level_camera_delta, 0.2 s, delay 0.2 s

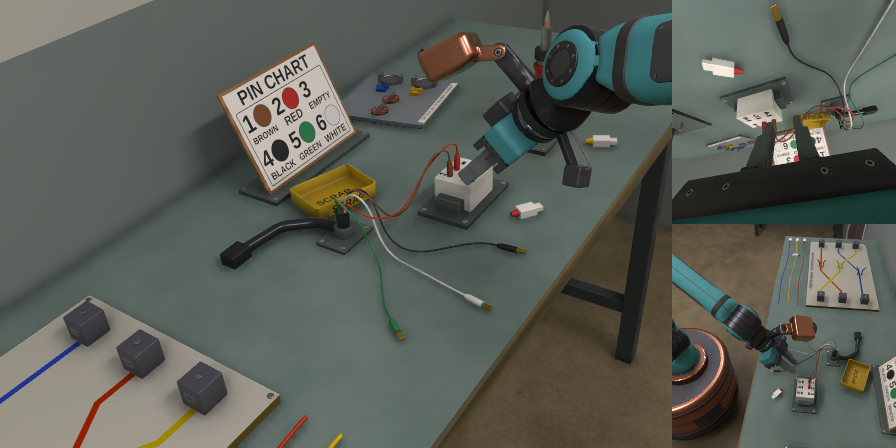R 134 494 836, -48 75 46, -68 2 -74, 26. Camera 589, -6 56 83, 99 10 0

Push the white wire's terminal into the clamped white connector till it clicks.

R496493442474494471500
